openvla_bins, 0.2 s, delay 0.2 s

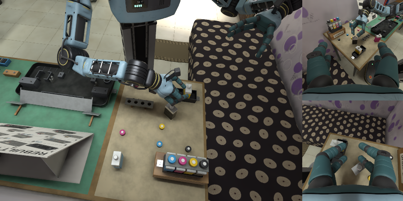R 117 -29 640, 75 26 61, 12 86 -50, 27, tips 19 -22 131, 19 21 131, -19 22 131, -19 -22 131. L 345 -217 592, -74 67 6, -61 -70 38, 112, tips 19 66 131, 19 -66 131, -19 -66 131, -19 66 131. Base. Camera 679, 3 -51 -86

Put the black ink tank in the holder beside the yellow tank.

126 131 132 129 127 128 62 128 128 128 128 128 128 128 128 128 128 128 128 128 128 128 128 128 128 255 128 128 128 128 128 128 128 128 128 128 128 128 128 128 128
